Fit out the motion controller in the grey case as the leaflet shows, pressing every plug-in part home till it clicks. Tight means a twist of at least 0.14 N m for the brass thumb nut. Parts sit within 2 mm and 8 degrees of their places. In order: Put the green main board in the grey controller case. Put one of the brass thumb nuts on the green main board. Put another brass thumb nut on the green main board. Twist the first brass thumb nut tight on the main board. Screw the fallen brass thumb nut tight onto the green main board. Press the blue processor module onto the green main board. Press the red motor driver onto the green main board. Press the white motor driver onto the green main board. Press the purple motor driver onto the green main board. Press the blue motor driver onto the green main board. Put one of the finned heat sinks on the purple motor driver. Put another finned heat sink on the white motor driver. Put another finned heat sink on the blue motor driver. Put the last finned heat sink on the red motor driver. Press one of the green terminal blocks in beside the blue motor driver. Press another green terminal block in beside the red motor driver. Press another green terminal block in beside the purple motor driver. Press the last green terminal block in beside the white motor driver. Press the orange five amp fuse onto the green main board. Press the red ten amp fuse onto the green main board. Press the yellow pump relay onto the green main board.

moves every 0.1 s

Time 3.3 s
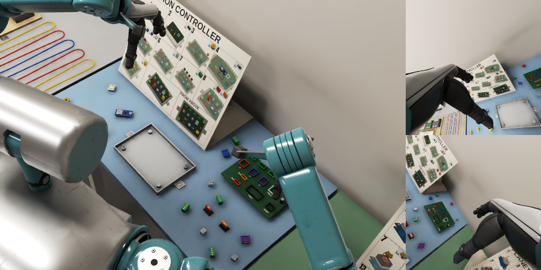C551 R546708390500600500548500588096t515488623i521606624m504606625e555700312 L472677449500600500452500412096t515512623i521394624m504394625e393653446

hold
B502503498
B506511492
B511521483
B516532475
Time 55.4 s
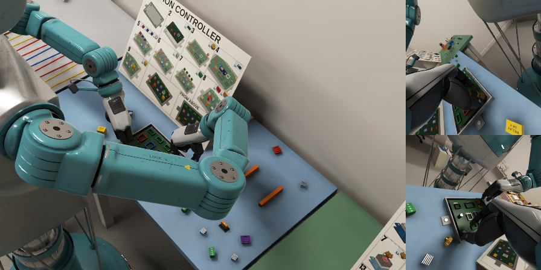C551 R493769443498600501403497526011t516528625i515566626m506544575e509699375 L449769459501600498449502586011t515471625i515434626m506456574e380714522

hold
Lt500502500i500498500
Lt499510502i499488502
Lt500521502i499475502
Lt500532499i499471499
Lt501530497i501477497
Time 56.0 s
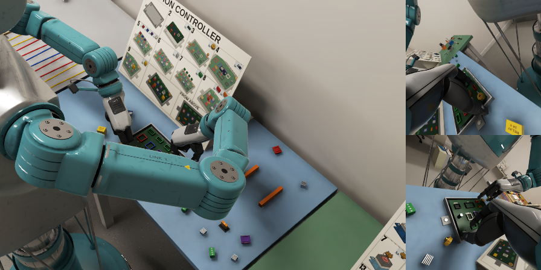C551 R493769443498600501403498526011t516528625i515566626m506544575e509699375 L449769459501600498449502586051t515497626i514407627m506456574e380714522

Li501487497
Lt500510498i501489497
hold
hold
Rt499499500i500502500
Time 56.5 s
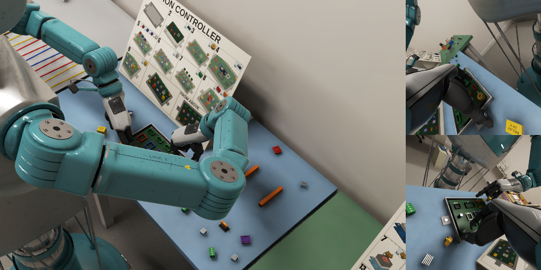C551 R493769443498600501403498526011t516528625i515566626m506544575e509699375 L449769459501600498449502586072t515512623i515394624m506456574e380714522

Rt499491502i499512502
Rt499478502i499521502
Rt500466499i499528499
Rt501472498i500524497
Rt501482497i502519496
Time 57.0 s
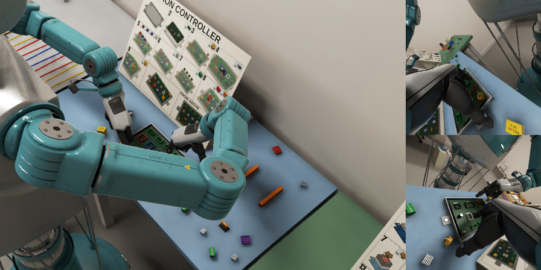C551 R493769443498600501403498526062t515494625i514599626m506544575e509699375 L449769459501600498449502586072t515512623i515394624m506456574e380714522

Rt500491498
hold
hold
Rt500505501i499494502 Lt500493502i500502501
Rt500511501i499488502 Lt500488502i500507502
Rt500514501i499485500 Lt500485501i500511502
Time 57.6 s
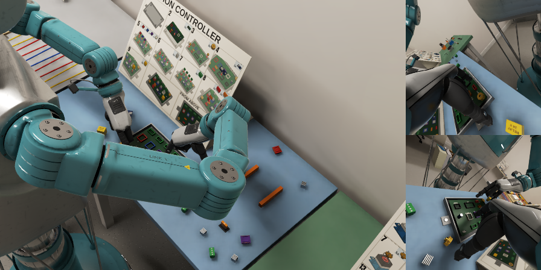C551 R493769443498600501404498526062t515494624i515599626m506544575e509699375 L449769459501600498449502586064t515506625i515397625m506456574e380714522

Rt500512497i500489497 Lt500489497i500512501
Rt500510491i500491490 Lt500491492i500511495
Rt500512483i501489483 Lt500490486i500510491
Rt500509486i501490486 Lt501490485i500511484
Rt501510490i502490492 Lt501489489i501510486
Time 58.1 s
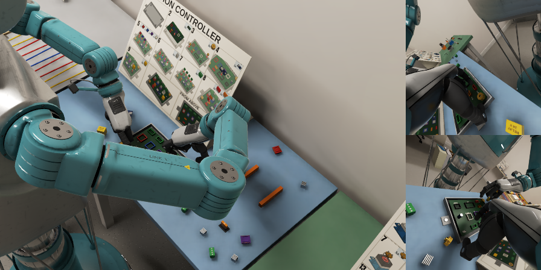C551 R493769443498600501403498526031t516514610i516578609m506544575e509699375 L449769459501600498449502586034t516487612i516418616m506456574e380714522

Rt501511496i501490498 Lt501488495i501510492
Rt501510499i500495500 Lt500492498i501510497
Rt501508500i501495500 Lt501493500i501505500
Rt500499500i500499500m500500499 Lt501495500i501505500
Ri500497499m500500498 Lt500502500i500501500
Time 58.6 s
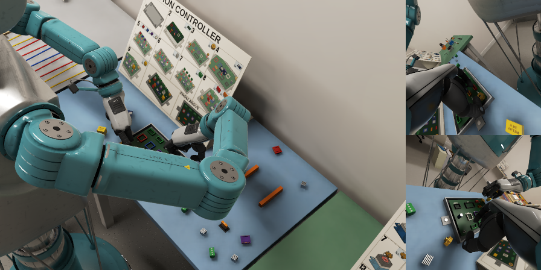C551 R493769443498600501403498526015t517526607i517568608m506544575e509699375 L449769459501600498449502586015t517474607i517431608m506456574e380714522

Rt500498500i500497500m500500499 Lt499503499i500504499m500500498
Rt500503500 Lt500501500i500503500m499500500
Rt500504500m500500501 Lt500497500
Rt500502499i500498499 Li500500501m500500501
Rt500500499i500500501 Lt500498499i500503499
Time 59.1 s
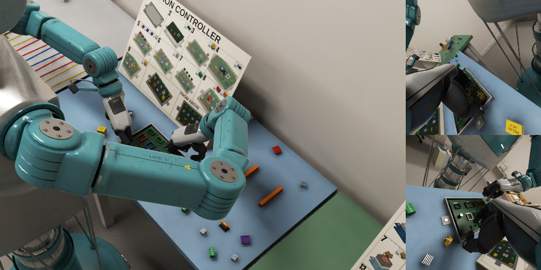C551 R493769443498600501403498526013t517527606i517565607m506544574e509699375 L449769459501600498449502586013t517473607i517434608m506457574e380714522

Ri500499500 Lt501500500i500501500
Rt500503500i500497499m500500499 Lt500500499i500502499
Rt500501501i500500499m499500500 Lt500499500i500499500
Rt501501500i500501500m500500501
Rm500500501
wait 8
R499503500
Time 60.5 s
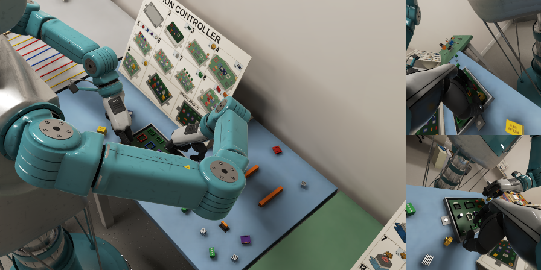C551 R493769443498600501404498526011t518528606i518565607m506543574e509699375 L449769459501600498449502586011t517472606i518434608m506456574e380714522

R499507499
R499508499 L500503500
R500506500 L500507500
R500504500 L499508500
R500502500 L499506500
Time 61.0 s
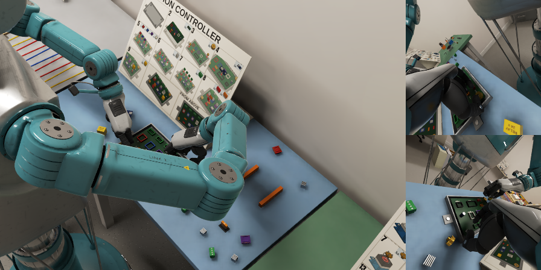C551 R492772443498600501403497526011t518528606i518565607m506543574e508700375 L449772459501600498448502586011t517472606i518434608m506456574e379715521

R500501500 L500504500
R500501500
L500501500
L500501500
hold
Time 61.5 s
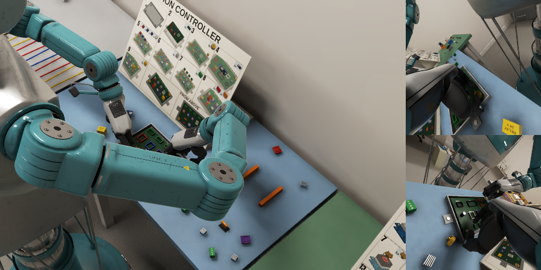C551 R492773443498600501403498526011t518528606i518565607m506543574e508700376 L448773459501600498449502586011t517472606i518434608m506456574e379715521

hold
R500504501500500501500t500499500i500501500
R501508501
hold
R500502500
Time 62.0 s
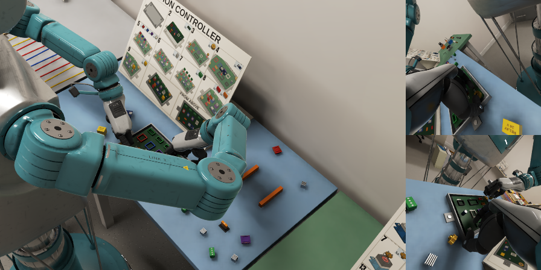C551 R493775443497600500404497526012t518527606i518566608m506543574e507702376 L449773459501600498449502586011t517472606i518434608m506456574e379715521

R500501500
hold
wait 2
R500501500t500504500i500495500
R501503501500500499500
R501503501
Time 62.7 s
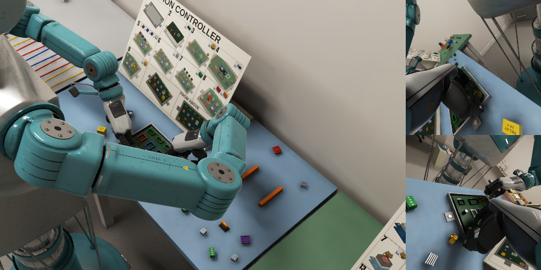C551 R493776444497600501403497526008t518530606i518563608m506543574e507702377 L449773459501600498449502586011t517472606i518434608m506456574e379715521

R500502500500501500500t500503500i501495500
Ri501495500
R500500500500501500500t500502500i501495500
R500500500500502500500t499503500i500495500
Rt500503500i500495500
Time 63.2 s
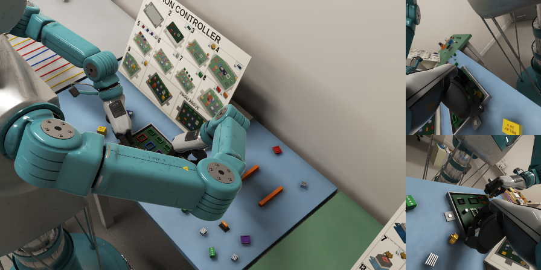C551 R493776444497600501404497528001t518534606i519556608m506543574e507702376 L449773459501600498449502586011t517472606i518434608m506456574e379715521

R500500500500502500500t500503500i500495500
R500500500500502500500t500503500i500499500
R500501499500503500500t500503500i500501499
R501501499500503500500t500503500i500501499
R500500500500503500500t500504500
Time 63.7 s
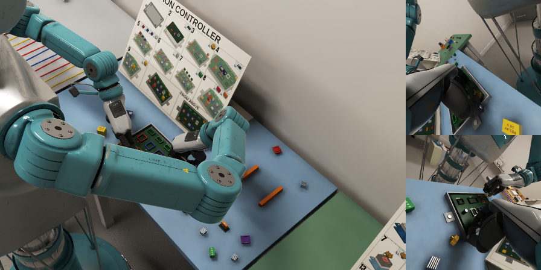C551 R493776443497600501405497532000t518538606i519554608m506543574e507702375 L449773459501600498449502586011t517472606i518434608m506456574e379715521

R500500500500503500500t500504500
R500500500500504500500t500501500
R500500500500504500500t501502498i501496498m500500499
R500500500500504500500m500500498
R500500500500505500500t500503498m500500497
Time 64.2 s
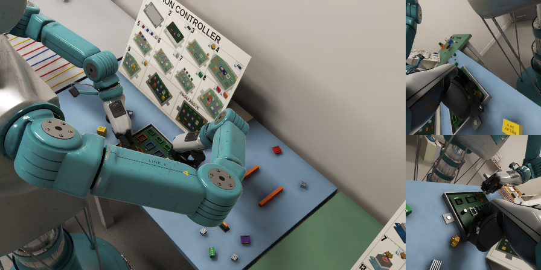C551 R493776444497600501408497539000t518541605i519553607m506544574e507702373 L449773459501600498449502586011t517472606i518434608m506456574e379715521

R500500500501505500500t499500500i500499500m500500497
R500500500501505500500m500500497
R500500500500505500500m500500497
R500500500500506500500t501501500
R500500500500506500500
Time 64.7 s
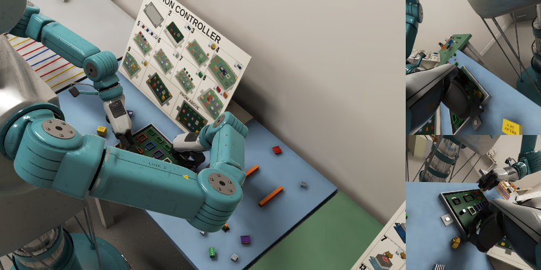C551 R493776444498600501411497546000t517540606i519553607m506544569e507702370 L449773459501600498449502586011t517472606i518434608m506456574e379715521

R500500500500507500500m500500499
R500500500500507500500t500501499
R500500500500507500500
R500500500500507500500
R500500500500508500500e501496494
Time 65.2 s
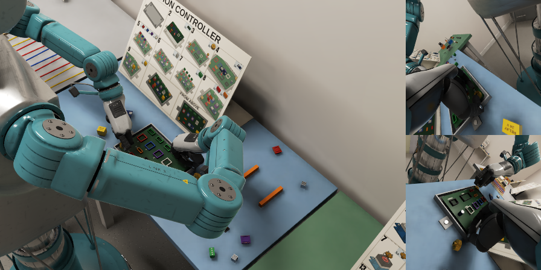C551 R493776444498600502418497557000t518540606i519553607m506544568e507702367 L449773459501600498449502586011t517472606i518434608m506456574e379715521

R500500500500508500500
R500500500500509500500
R500500499500516500500
R501500499500524500500
R501500499500528500500
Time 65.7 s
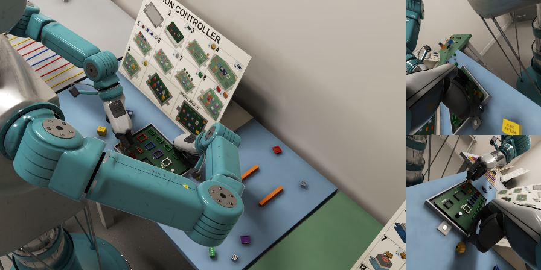C551 R493776443499600502436498577000t518540606i519553607m506544568e507700361 L449773459501600498449502586011t517472606i518434608m506456574e379715521

R500500499500527500500
R499500500501517500500
hold
R500500500500501500500
hold
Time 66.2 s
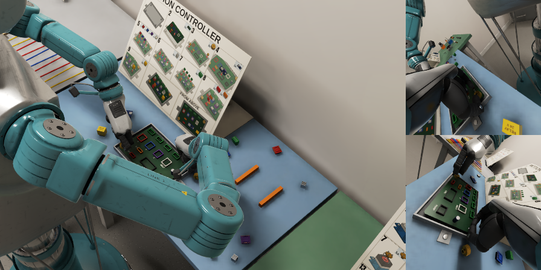C551 R493776443499600502458498591000t518540606i519553607m506544568e506699357 L449773459501600498449502586011t517472606i518434608m506456574e379715521

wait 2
R500499500t500501500i499500500m500500501
R500498501t500495501i499506501m500500502
R500497501t500489501i499512501m500500505
R500496500t500487502i499512500m500500505
Ri499508500
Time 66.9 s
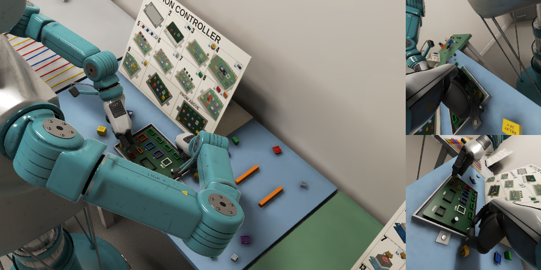C551 R493775444499600502458498591004t518533606i518561608m506544572e507698357 L449773459501600498449502586011t517472606i518434608m506456574e379715521

R500498500t499496500
Rt500499499
Rt500500499
hold
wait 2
R500501499500485500500
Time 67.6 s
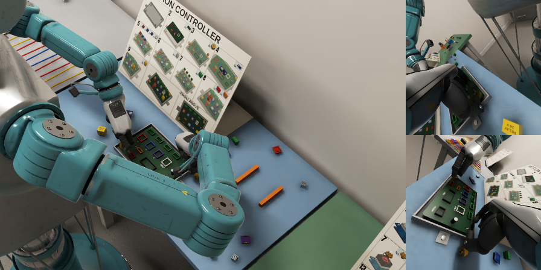C551 R493775444499600502458498591013t517527607i517566608m506544574e507698357 L449773459501600498449502586011t517472606i518434608m506456574e379715521

R500501499500469500500
R500500501500462500500
R499499501500460500500e503504532
R499500500500460500500
R500500500500462500500
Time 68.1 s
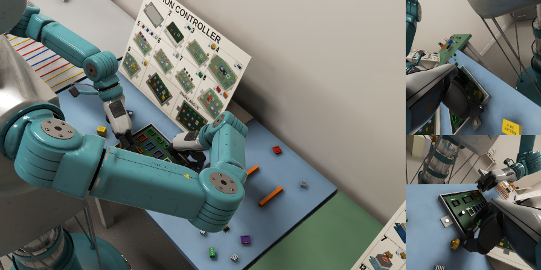C551 R493775443498600502409497542013t517527607i517567608m506544574e508700370 L449773459501600498449502586011t517472606i518434608m506456574e379715521

R500500500500474500500
R500500500
R500501500
R500501500
hold
hold
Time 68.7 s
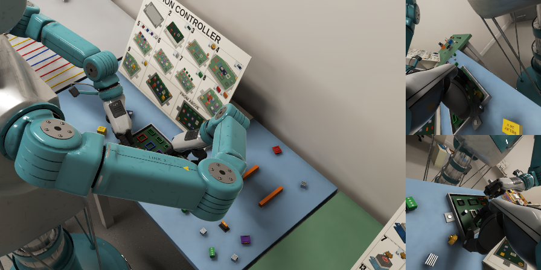C551 R493775443497600501404497527013t517527607i517567608m506544574e507701376 L449773459501600498449502586011t517472606i518434608m506456574e379715521

R500502499499500500500t500505500i500495500
R500504499
R500504500i501495500
R500503500t500502500i501495500
R500501500500501500500i501495500
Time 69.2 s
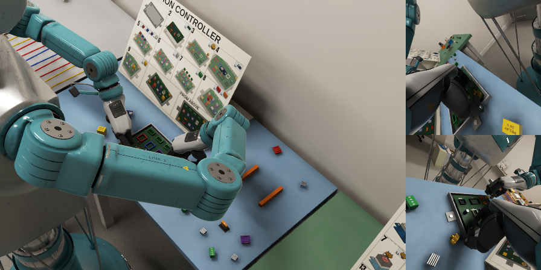C551 R493777443497600500404497527004t517533607i518560608m506544574e507702376 L449773459501600498449502586011t517472606i518434608m506456574e379715521

Rt500502500i500495500
R500500500500501500500t500503500i500495500
R500500500500502500500t500503500i500495500
R500500500500502500500t500503500i501495500
R500500500500502500500t500503499i500500499
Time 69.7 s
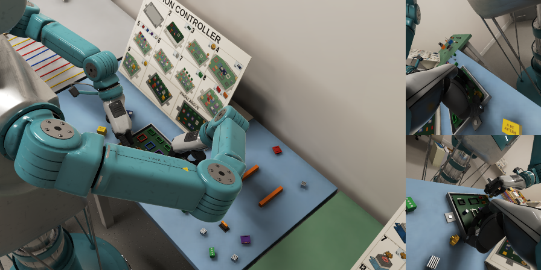C551 R492776443497600500404497529000t518536607i519554609m507544574e507702376 L448773459501600498449502586011t517472606i518434608m506456574e379715521

R501500500500503500500t500503500
R501500500500503500500t500504500
R500500500500503500500t500504500
R500500499500504500500t500504500
R500500499500504500500t501503498i501496498m500500499
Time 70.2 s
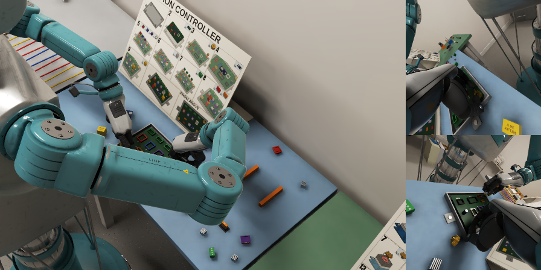C551 R493776443497600500406497535000t517541607i519555608m507544574e507702374 L449773459501600498449502586011t517472606i518434608m506456574e379715521

R499500500500504500500t502509493i502490494m500500497
R499500501500504500500t502514489i503485490
R499500500500504500500t502515490i503486491m500500497
R500500500500505500500m500500497
R501500500500506500500t502515490i503486491m500500497
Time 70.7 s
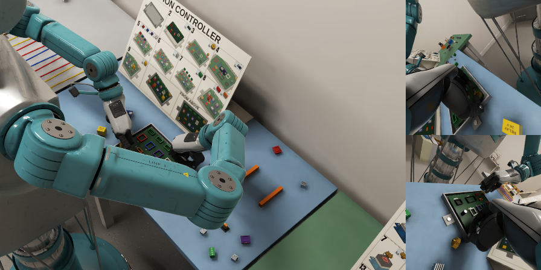C551 R492776443497600500410498543000t518542606i519552607m507544569e507702372 L449773459501600498449502586011t517472606i518434608m506456574e379715521

R501500500500506500500m500500497
R500500500500506500500t502514491i503487492m500500497e501496496
R499500500500506500500t501510494i502491495m500500497
R500500500500506500500t501505496i501495497m500500497
R500501499500506500500t500501499i500499500m500500497
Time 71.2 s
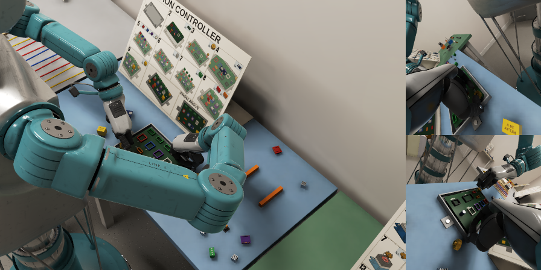C551 R493776443498600501415498553000t518541606i519552607m507544565e507701369 L448773459501600498449502586011t517472606i518434608m506456574e379715521

R500500500500507500500t500499499i500501500
R500500500500507500500m500501500
R500500500500508500500m500500502
R500500500501508500500m500500503
R500500500501510500500t501507496i501494496m500500503
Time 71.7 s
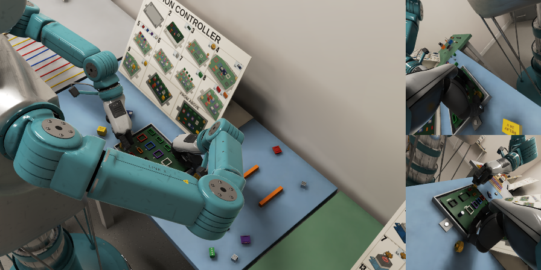C551 R493776443498600501423497564000t518540605i519553607m507544566e507700366 L449773459501600498449502586011t517472606i518434608m506456574e379715521

R500500500500516500500t502513492i503488492
R500501499499524500500t502514491i503488492m500501498
R500500499500528499500t502509495i502492496m500500497
R500499500501527499500t501505497i501496498m500500497e501492485
R499499500501517500500t500500499i500501501m500500497
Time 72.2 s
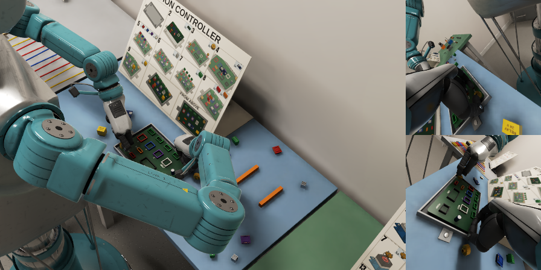C551 R493776443500600502456498590000t518541605i519552606m507544564e507698358 L448773458501600498449502586011t517472606i518434608m506456574e379715521

Rt500499500i500502501m500501498
R500501500500501501500t500499500m500500501
Rm500499504
Rt501506497i501494497m500499505
Rt502512492i503489492m500500502
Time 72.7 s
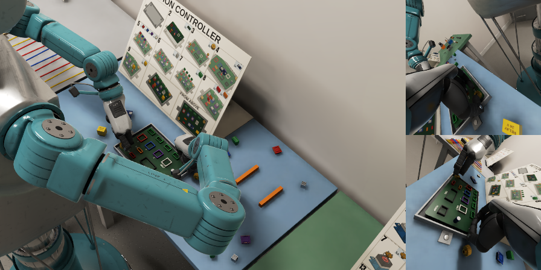C551 R493777443499600502458498591000t518541605i519552607m507544566e507698357 L449773459501600498449502586011t517472606i518434608m506456574e379715521

Rt502515490i503487490m500500499
Rt502511493i503490493m500500497
Rt501507496i502494496
Rt501505497i501496497
R500499500t500496501i500504500m499500504
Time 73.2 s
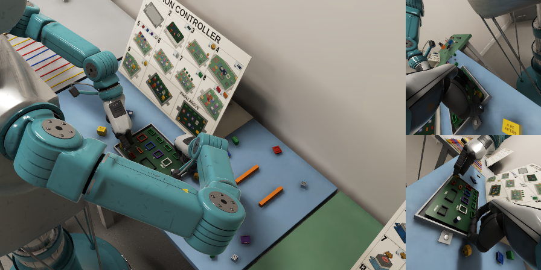C551 R493777443499600502458498591000t518541604i521552606m507544564e507698357 L449773459501600498449502586011t517472606i518434608m506456574e379715521

R500498500t499487501i498513501m499500506
R500497500t499484502i498516502m500500506
R500497500m500500506
R500497500m500500505
R500498500t500499500i499501500
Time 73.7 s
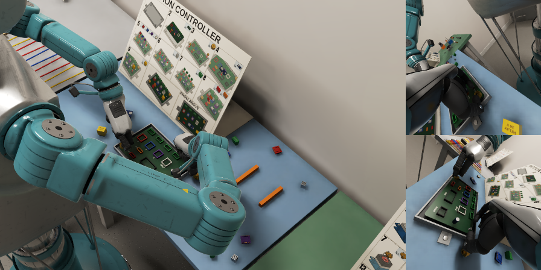C551 R492775443499600502458498591015t517526606i518569608m506544573e507697357 L449773459501600498449502586011t517472606i518434608m506456574e379715521

Ri499499500
hold
Rt500501500
hold
Ri500499499
hold
Ri500499500
hold
R500500500499497500500
R501500500499485500500
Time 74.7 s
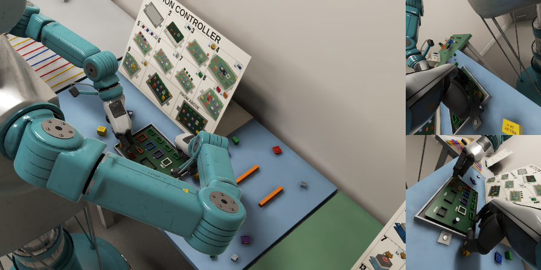C551 R492775443499600502458498591014t517527606i517567608m506544574e507697357 L449773459501600498449502586011t517472606i518434608m506456574e379715521

R501500501500471500500
R500500502501463500500
R499500502500460500500
R500499501500460500500
R501499501500461500500
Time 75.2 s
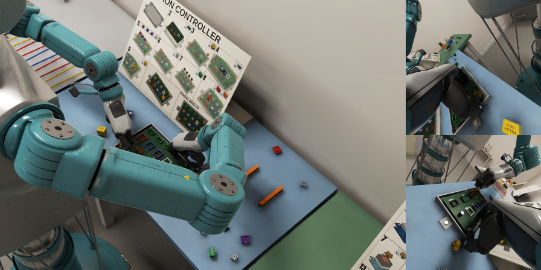C551 R493775443498600501412498548014t517527606i517567608m506544574e508700370 L449773459501600498448502586011t517472606i518434608m506456574e379715521

R500500501500474500500
R500501500
hold
hold
hold
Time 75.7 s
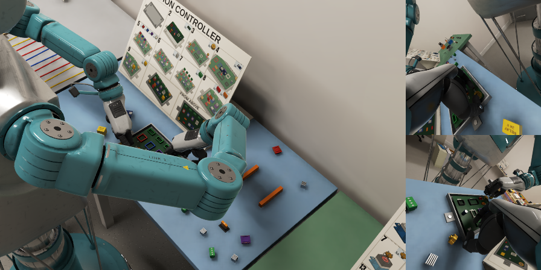C551 R493775443497600500404497527014t517527606i517567608m506544574e507701376 L449773458501600498449502586011t517472606i518434608m506456574e379715521

R500502500t500502500i500498500
R501504500t501504500i501495500e501498503
R500504500t501504500i501495500
R500502500t501503500i501495500
Rt500502500i500495500
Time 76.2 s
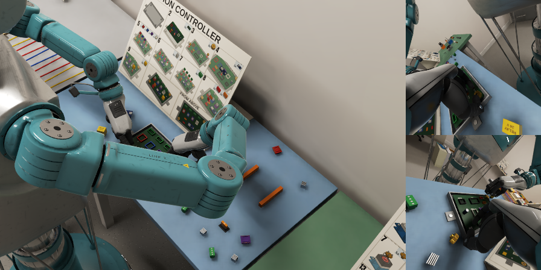C551 R493776443498600500404498527007t518531606i518562608m506544574e507701377 L449773459501600498449502586011t517472606i518434608m506456574e379715521

R500500500500501500500t500502500i500495500
Rt500502500i501495500
R500500500500502500500t500503500i501495500
R500500500500502500500t500503500i501495500
R500500500500502500500t500504500i500495499
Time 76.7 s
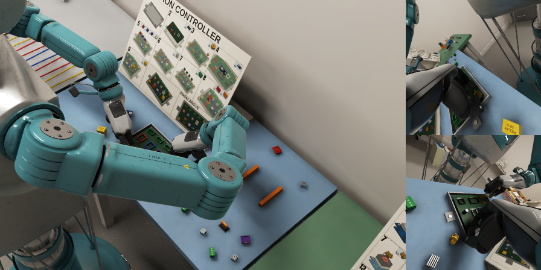C551 R493776443498600500404498529000t518535606i519555609m506544574e508701376 L448773459501600498449502586011t517472606i518434608m506456574e379715521

R501500499500503500500i500500499
R501501499500503500500t500503500
R501501500500503500500t500503500
R501500500500503500500t500504500
R501500500500504500500t500504500
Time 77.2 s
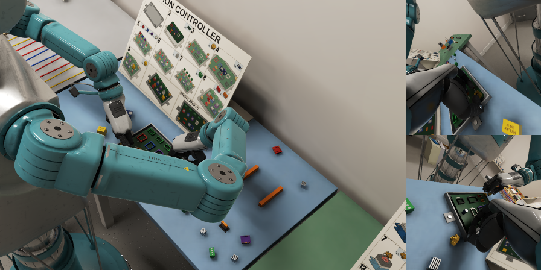C551 R493777443498600500406498535000t518540607i519556608m506544574e508701375 L449773459501600498449502586011t517472606i518434608m506456574e379715521

R500500500500504500500t500500499i500498499
R500500500500505500500t501505496i501493496m500500498
R500500500500505500500t502511492i503487492m500500497
R500499500500505500500t502516489i503484489m500500497
R501499500500505500500m500500497
